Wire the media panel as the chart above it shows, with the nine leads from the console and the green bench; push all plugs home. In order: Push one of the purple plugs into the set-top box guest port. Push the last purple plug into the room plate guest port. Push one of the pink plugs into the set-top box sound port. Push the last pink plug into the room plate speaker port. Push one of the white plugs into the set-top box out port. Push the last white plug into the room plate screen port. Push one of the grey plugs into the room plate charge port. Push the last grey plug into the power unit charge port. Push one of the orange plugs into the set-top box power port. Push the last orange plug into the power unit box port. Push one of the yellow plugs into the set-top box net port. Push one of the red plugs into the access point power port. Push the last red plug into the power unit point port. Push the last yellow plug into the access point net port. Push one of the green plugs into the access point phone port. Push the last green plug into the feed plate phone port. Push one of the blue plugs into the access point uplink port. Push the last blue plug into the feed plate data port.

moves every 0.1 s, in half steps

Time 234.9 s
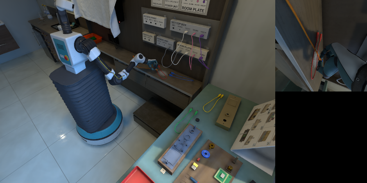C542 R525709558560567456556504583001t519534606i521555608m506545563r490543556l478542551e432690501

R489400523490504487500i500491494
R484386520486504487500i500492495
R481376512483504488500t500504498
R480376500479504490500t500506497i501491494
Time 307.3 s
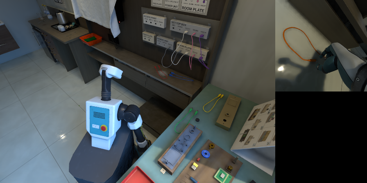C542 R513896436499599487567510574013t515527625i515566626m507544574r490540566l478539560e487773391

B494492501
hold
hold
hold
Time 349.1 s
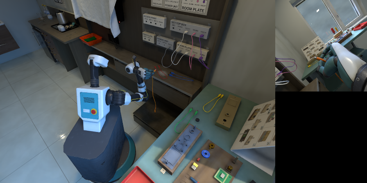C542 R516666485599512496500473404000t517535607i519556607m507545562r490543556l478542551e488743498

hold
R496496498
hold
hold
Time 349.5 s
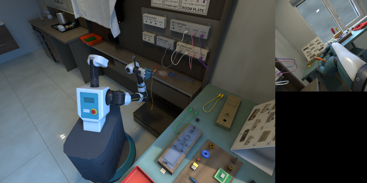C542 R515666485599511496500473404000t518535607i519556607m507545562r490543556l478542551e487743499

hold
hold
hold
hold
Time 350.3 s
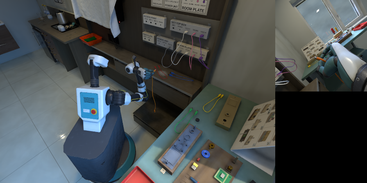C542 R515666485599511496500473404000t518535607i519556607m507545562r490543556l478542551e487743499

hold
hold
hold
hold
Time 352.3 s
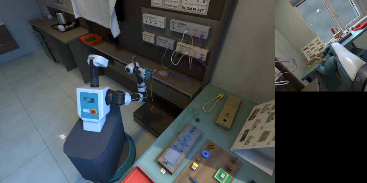C542 R515666485599511496500473404000t518535607i519556607m507545562r490543556l478542551e487743499

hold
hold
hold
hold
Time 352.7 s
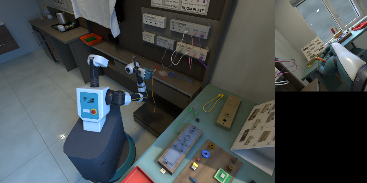C542 R515666485599511496500473404000t518535607i519556607m507545562r490543556l478542551e487743499

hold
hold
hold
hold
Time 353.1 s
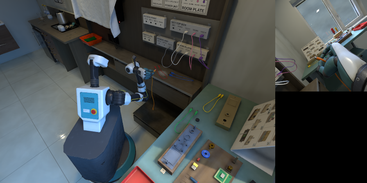C542 R515666485599511496500473404000t518535607i519556607m507545562r490543556l478542551e487743499

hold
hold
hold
R496494496
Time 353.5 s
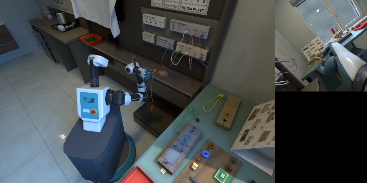C542 R515666485599511496500473404000t518535607i519556607m507545562r490543556l478542551e487743499

R496486496e497492494
R498476496e497482490
R497468494502500500500e494472483
R497462494e489468477
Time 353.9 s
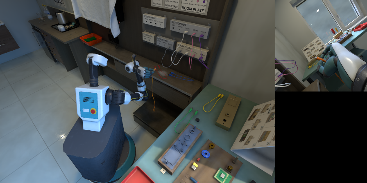C542 R515663485599511496500473404000t518535607i519556607m507545562r490543556l478542551e487739498

R496454496e487460475
R496450496e485454478
R498444498e486450483
R498444498e488450483
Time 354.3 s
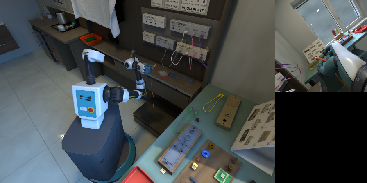C542 R515652484599512496499474403000t518535607i519556607m507545562r490543556l478542551e484729494

R498450498502498500500e488454479
R498456498e487458475
R498456500e487458475
R498454500e487456477
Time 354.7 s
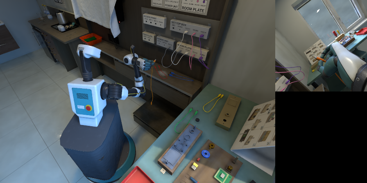C542 R515643484599511497500475403000t518535607i519556607m507545562r490543556l478542551e481719490

R498452498e490454479
R496454498e490456479
R496454498e490454479
R498454500e490454479
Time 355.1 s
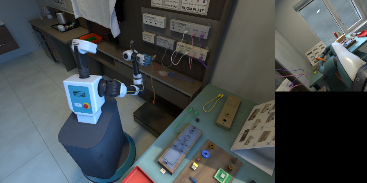C542 R515634484599511497500475403000t518535607i519556607m507545562r490543556l478542551e478710487

R498452498e492452481
R498454500e492454481
R496456500e490454481
R496454498e492454481
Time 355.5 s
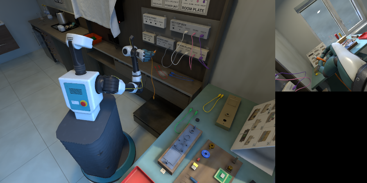C542 R515625484599511497500475403000t518535607i519556607m507545562r490543556l478542551e476700483

R498454498e492452483
R498452500e494452485
R498454500498500500500e492454485
R496454500e494452487
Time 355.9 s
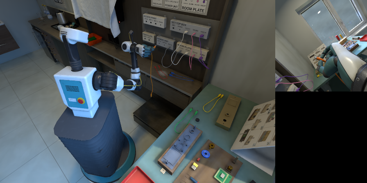C542 R515617484599511497500475403000t518535607i519556607m507545562r490543556l478542551e474690480

R498456498e494454487
R498454498e495454489
R498458500e494456487
R496454500e495452489
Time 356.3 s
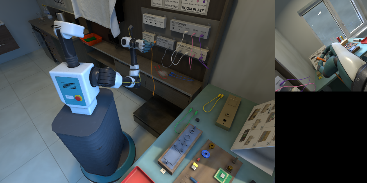C542 R515607484599512497500474403000t518535607i519556607m507545562r490543556l478542551e472681478

R496454500e495452489
R498454498e497452488
R498456498e497454488
R498454500e497454490
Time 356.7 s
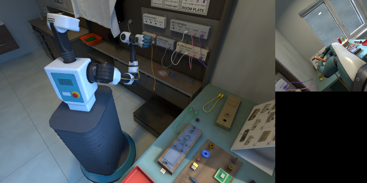C542 R515600484599512497500474403000t518535607i519556607m507545562r490543556l478542551e470671476

R496456500e497454490
R496454500e497454490
R498456500e497454488
R498462500498500500500e498458484
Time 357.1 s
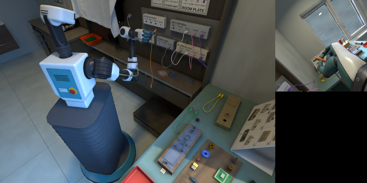C542 R515591485599511497500474403000t518535607i519556607m507545562r490543556l478542551e469662475

R498472498e498468486
R496480498e499480492
R496488500e502490498
hold
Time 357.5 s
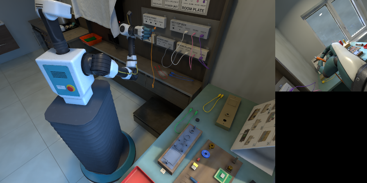C542 R515587485599512497500473404000t518535607i519556607m507545562r490543556l478542551e468657473

R498494498
hold
hold
hold
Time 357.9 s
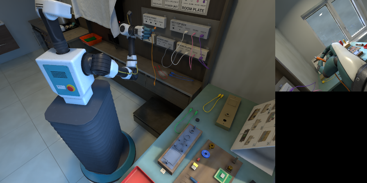C542 R515587485599512497500473404000t518535607i519556607m507545562r490543556l478542551e468657473

hold
hold
hold
hold
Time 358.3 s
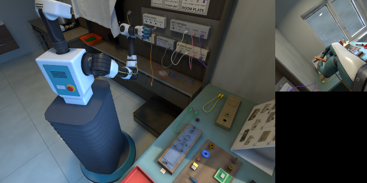C542 R515586485599512497500473404000t518535607i519556607m507545562r490543556l478542551e468657473

hold
hold
hold
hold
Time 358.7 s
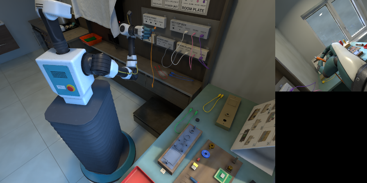C542 R515586485599512497500473404000t518535607i519556607m507545562r490543556l478542551e468657473

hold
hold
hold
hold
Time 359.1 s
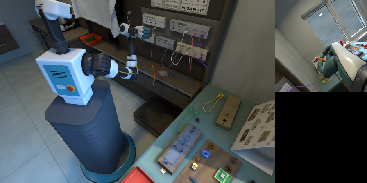C542 R515586485599512497500473404000t518535607i519556607m507545562r490543556l478542551e468657473

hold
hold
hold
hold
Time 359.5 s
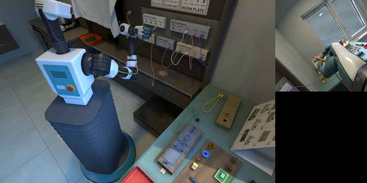C542 R515586485599512497500473404000t518535607i519556607m507545562r490543556l478542551e468657473

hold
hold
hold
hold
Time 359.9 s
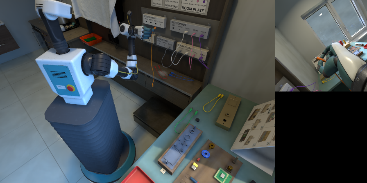C542 R515586485599512497500473404000t518535607i519556607m507545562r490543556l478542551e468657473

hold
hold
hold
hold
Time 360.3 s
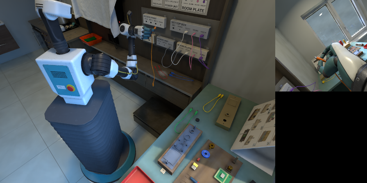C542 R515586485599512497500473404000t518535607i519556607m507545562r490543556l478542551e468657473

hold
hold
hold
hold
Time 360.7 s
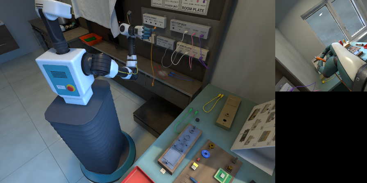C542 R515586485599512497500473404000t518535607i519556607m507545562r490543556l478542551e468657473

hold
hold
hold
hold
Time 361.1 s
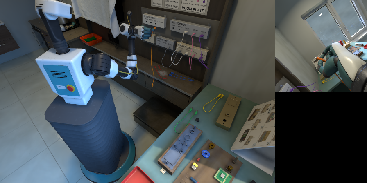C542 R515586485599512497500473404000t518535607i519556607m507545562r490543556l478542551e468657473

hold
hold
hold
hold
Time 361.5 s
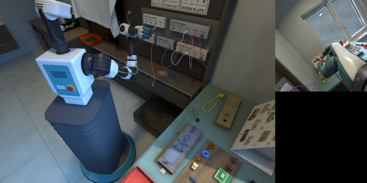C542 R515586485599512497500473404000t518535607i519556607m507545562r490543556l478542551e468657473

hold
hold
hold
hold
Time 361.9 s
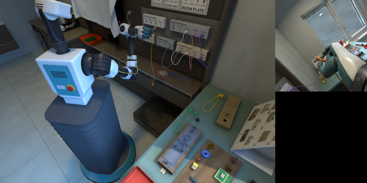C542 R515586485599512497500473404000t518535607i519556607m507545562r490543556l478542551e468657473

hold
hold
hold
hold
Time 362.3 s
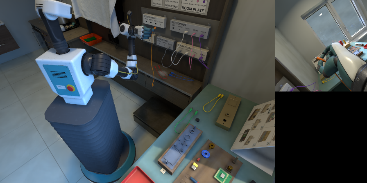C542 R515586485599512497500473404000t518535607i519556607m507545562r490543556l478542551e468657473

B502501499
B506503497
B511506495
B517510492
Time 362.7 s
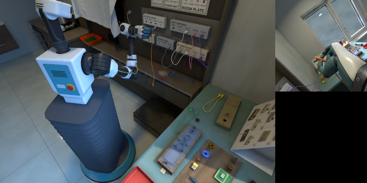C542 R515586486599512496499473404000t518535607i519556607m507545562r490543556l478542551e468657475

B523513490
B528516487
B532519485
B537521483
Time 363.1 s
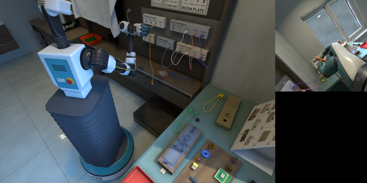C542 R513586494599512492496473404000t518535607i519556607m507545562r490543556l478542551e465657485

B541522481
B543524480
B546526478
B549527477
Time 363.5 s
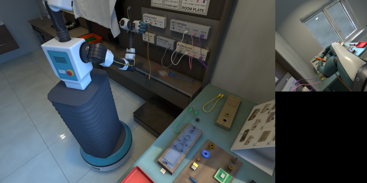C542 R511586509598512485489473404000t518535607i519556607m507545562r490543556l478542551e463657501

B549527477
B549527477
B550528477
B549527477
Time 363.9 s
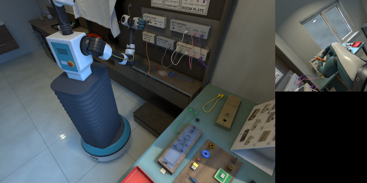C542 R509586525597512478482473405000t518535607i519556607m507545562r490543556l478542551e461657519

B548526478
B546525479
B542524480
B539522481
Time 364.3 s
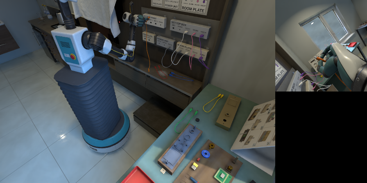C542 R509586539595512472476473407000t518535607i519556607m507545562r490543556l478542551e460657536

B535520484
B531517486
B526515488
B521512490
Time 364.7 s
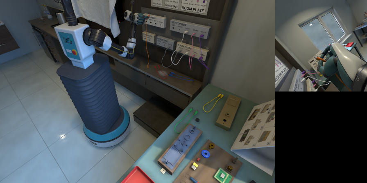C542 R509586548594512468472473408000t518535607i519556607m507545562r490543556l478542551e461657548

R496496498 B515509492
B510506495
hold
hold
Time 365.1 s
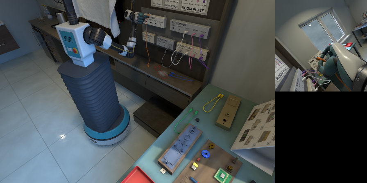C542 R509586550594512467471473408000t518535607i519556607m507545562r490543556l478542551e461657552

hold
hold
hold
hold
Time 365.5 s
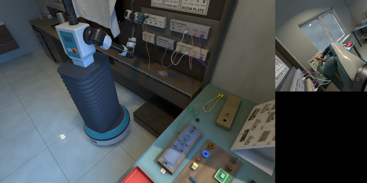C542 R509586550594512467471473408000t518535607i519556607m507545562r490543556l478542551e460657552

hold
hold
hold
hold
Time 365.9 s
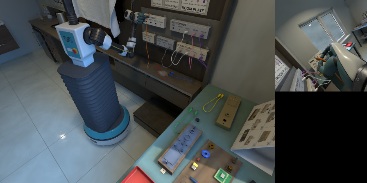C542 R509586550594512467471473408000t518535607i519556607m507545562r490543556l478542551e460657552

R496496498
hold
hold
hold
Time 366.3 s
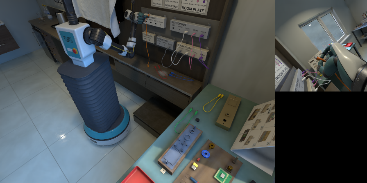C542 R509586550594512467471473408000t518535607i519556607m507545562r490543556l478542551e460657552

hold
hold
hold
hold
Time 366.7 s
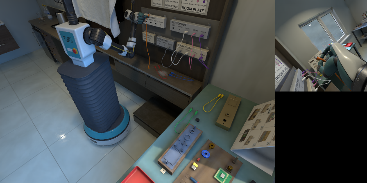C542 R509586550594512467471473408000t518535607i519556607m507545562r490543556l478542551e460657552

hold
hold
hold
hold
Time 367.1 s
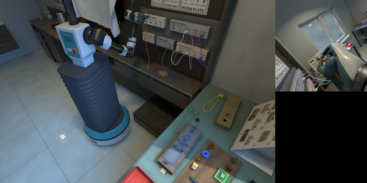C542 R509586550594512467471473408000t518535607i519556607m507545562r490543556l478542551e460657552

hold
hold
hold
Rt501508496m500500501
